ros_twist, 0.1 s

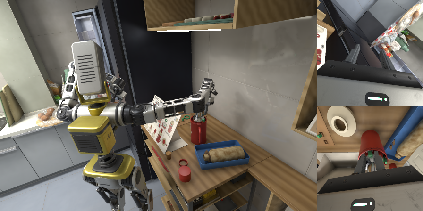R 383 -551 1035, -16 13 -98, -63 -77 0, 25. L 358 69 1169, 50 50 -70, 8 78 62, 58. Base. Camera -630 -510 1630, 86 23 -46, 20 -97 -12

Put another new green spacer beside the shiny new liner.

right_twist: {linear: {x: 0.059, y: 0.034, z: 0.080}, angular: {x: -0.09, y: -0.05, z: -0.60}}
right_gripper: {position: 0.025}
left_twist: {linear: {x: 0.000, y: 0.000, z: 0.000}, angular: {x: 0.00, y: 0.00, z: 0.00}}
left_gripper: {position: 0.058}
cmd_vel: {linear: {x: 0.000, y: 0.000}, angular: {z: 0.00}}
